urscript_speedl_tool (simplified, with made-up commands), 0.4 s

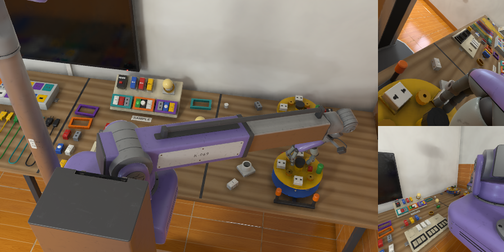R 405 1188 963, 0 100 0, -100 0 4, 43, tips 15 18 122, 23 76 123, 6 77 123, -8 31 78, -18 32 70. Base. Camera 1312, 0 72 69, 100 0 0

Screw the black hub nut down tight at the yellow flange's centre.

speedl(in_tool([0.000, 0.001, 0.002, 0.00, 0.00, 0.07]), a=5)
rq_move(164)
set_thumb([0.001, 0.014, 0.000])
set_index([0.000, -0.013, 0.000])
set_middle([0.000, -0.013, 0.000])
set_ring([0.000, 0.000, 0.000])
set_little([0.000, 0.000, 0.000])
set_base([0.000, 0.000, 0.000])
